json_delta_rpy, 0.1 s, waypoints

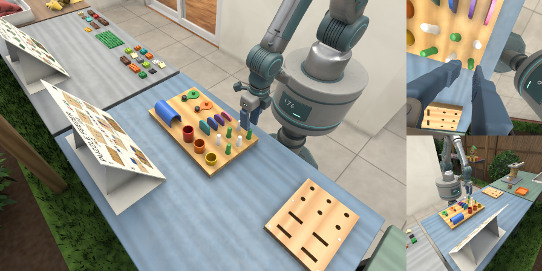R 443 -12 117, -5 2 -100, -100 -1 5, 27. Base. Camera 948 294 729, -42 -47 -78, -76 65 1

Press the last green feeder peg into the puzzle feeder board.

{"arm": {"position": {"x": 8.7, "y": -20.6, "z": 50.0}, "rotation": {"roll": 0.4, "pitch": -0.3, "yaw": -0.3}, "grip": 0.50}, "base": {"forward": -1.2, "left": 0.0, "turn_left": 0.0}}
